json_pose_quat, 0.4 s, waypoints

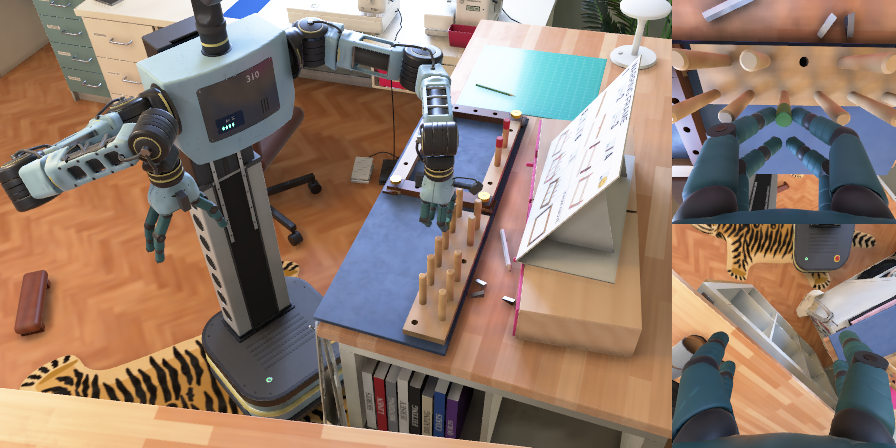R 401 -301 1218, 0 0 -100, 0 100 0, 112, tips 19 -66 131, 19 66 131, -19 66 131, -19 -66 131. L 551 196 1029, 0 0 -100, 49 -87 0, 13, tips 19 14 131, 19 -15 131, -19 -10 129, -19 10 130. Base. Camera 1310 -572 2049, -61 40 -69, 62 78 -9
{"right": {"position": [0.401, -0.301, 1.218], "rotation": [0.001, 0.000, -1.000, 0.000], "gripper": 0.112, "thumb": [0.019, -0.066, 0.131], "index": [0.019, 0.066, 0.131], "middle": [-0.019, 0.066, 0.131], "ring": [-0.019, -0.066, 0.131]}, "left": {"position": [0.551, 0.196, 1.029], "rotation": [0.000, -0.967, -0.254, 0.000], "gripper": 0.013, "thumb": [0.019, 0.014, 0.131], "index": [0.019, -0.015, 0.131], "middle": [-0.019, -0.010, 0.129], "ring": [-0.019, 0.010, 0.130]}, "base": [0.000, 0.000, 0.000]}

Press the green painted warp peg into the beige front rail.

{"right": {"position": [0.401, -0.302, 1.217], "rotation": [0.001, 0.000, -1.000, 0.001]}, "left": {"position": [0.523, 0.208, 1.058], "rotation": [0.002, -0.967, -0.254, 0.000], "gripper": 0.000, "thumb": [0.019, -0.015, 0.112], "index": [0.019, 0.028, 0.098], "middle": [-0.019, 0.028, 0.100], "ring": [-0.019, -0.027, 0.100]}}
